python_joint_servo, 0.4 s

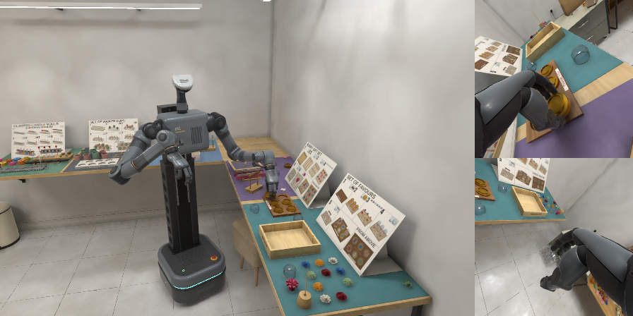R joints 18 48 -13 144 42 -100 40, 469 -190 262, -1 -1 -100, 98 21 -1, 63, tips 17 7 124, 27 86 125, 6 86 125, -13 40 66. L joints -8 29 3 118 37 -72 -10, 489 341 46, 0 0 -100, -94 33 0, 49, tips 16 -14 124, 27 -80 125, 6 -78 125, -13 -42 56. Torso joints 696. Base. Camera 1742 -675 871, -79 50 -35, 54 84 -1
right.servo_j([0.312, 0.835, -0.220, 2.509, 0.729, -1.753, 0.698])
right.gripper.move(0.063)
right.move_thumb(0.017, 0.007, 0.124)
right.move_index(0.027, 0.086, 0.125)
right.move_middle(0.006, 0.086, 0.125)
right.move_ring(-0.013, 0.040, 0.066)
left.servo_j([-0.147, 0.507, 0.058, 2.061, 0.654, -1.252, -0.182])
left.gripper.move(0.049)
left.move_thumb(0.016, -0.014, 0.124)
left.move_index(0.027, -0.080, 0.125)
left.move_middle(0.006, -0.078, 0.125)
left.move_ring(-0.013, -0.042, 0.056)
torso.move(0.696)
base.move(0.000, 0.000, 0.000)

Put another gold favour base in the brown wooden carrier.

right.move_index(0.027, 0.087, 0.125)
left.servo_j([-0.142, 0.505, -0.039, 2.057, 0.442, -1.186, -0.163])
left.gripper.move(0.034)
left.move_thumb(0.017, -0.028, 0.122)
left.move_index(0.026, -0.072, 0.124)
left.move_middle(0.006, -0.072, 0.123)
